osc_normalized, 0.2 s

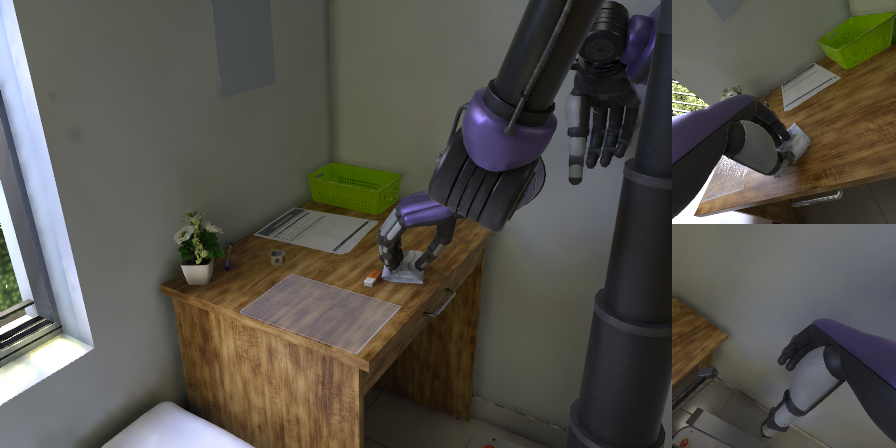R 204 -329 1017, 0 0 -100, 3 -100 0, 118, tips 16 -21 214, 37 123 219, 7 123 219, -22 124 213, -48 128 191. L 507 -115 780, 19 1 -98, -96 -22 -19, 31, tips 26 -68 217, 37 -124 219, 7 -126 219, -22 -126 213, -48 -130 191. Camera -24 1036 1445, 50 -76 -41, -84 -54 -2

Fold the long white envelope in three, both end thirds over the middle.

[0.000, 0.000, 0.000, 0.000, 0.000, 0.000, -0.41, 0.000, 0.000, 0.000, 0.000, 0.000, 0.000, 0.000, 0.000, 0.000, 0.000, 0.000, 0.000, 0.000, 0.000, 0.000, 0.000, 0.000, 0.000, 0.000, 0.000, 0.000, 0.48, 0.000, 0.000, 0.000, 0.001, 0.005, 0.001, 0.000, 0.013, 0.000, 0.000, 0.010, -0.001, 0.000, 0.014, 0.001]
